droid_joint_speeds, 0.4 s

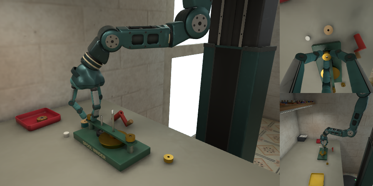R joints 15 1 88 -9 -49 -166, 435 -109 75, 0 0 -100, -90 44 0, 23, tips 0 -20 152, 17 10 153, -17 10 153. Torso joints 834. Base. Camera 628 484 340, -51 -80 -31, -84 54 0

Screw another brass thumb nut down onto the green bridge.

[-0.27, 0.16, -0.20, -1.04, -0.63, 1.94, 0.96, 0.000, 0.012, -0.004, -0.013, -0.009, -0.006, 0.008, -0.004, -0.006, 0.000, 0.000, 0.000, 0.000]
